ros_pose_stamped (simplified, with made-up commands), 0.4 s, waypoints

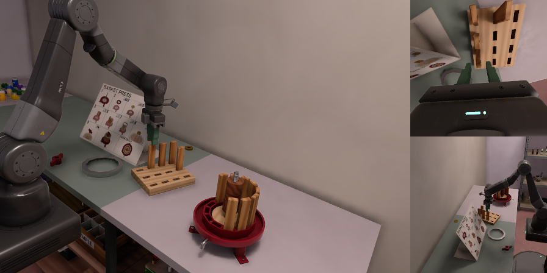R 550 -24 159, 1 0 -100, -29 -96 0, 34. Base. Camera -235 -815 643, 76 52 -38, 60 -79 11
pose: {position: {x: 0.5502, y: -0.0243, z: 0.1590}, orientation: {x: 0.989, y: -0.149, z: 0.003, w: 0.000}}
gripper: {position: 0.0341}
base: {forward: 0.0000, left: 0.0000, turn_left: 0.000}

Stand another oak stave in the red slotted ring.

pose: {position: {x: 0.5500, y: -0.0243, z: 0.1305}, orientation: {x: 0.989, y: -0.149, z: 0.003, w: 0.000}}
